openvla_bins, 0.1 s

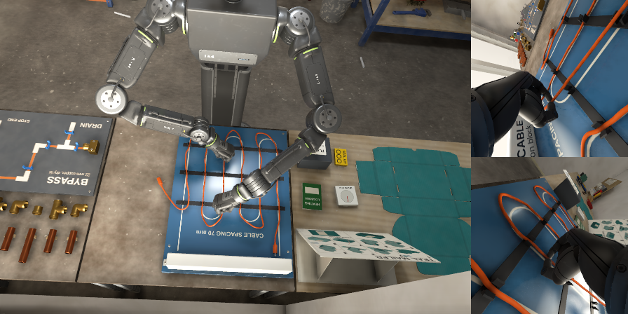R -43 6 1249, -9 59 80, 100 7 6, 0, tips 15 31 91, 16 44 92, 6 38 53, -9 36 47, -18 35 43. L -48 193 1121, -11 75 65, 99 12 4, 0, tips 14 -30 91, 16 -44 92, 6 -38 52, -8 -36 47, -18 -35 43. Base. Camera 1137, 9 -45 -89

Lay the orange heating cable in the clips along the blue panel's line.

128 129 129 128 128 128 1 128 128 128 128 128 128 128 128 128 128 128 128 128 128 128 128 131 132 128 127 127 0 128 128 128 128 128 128 128 128 128 128 128 128 128 128 128 128 128 128
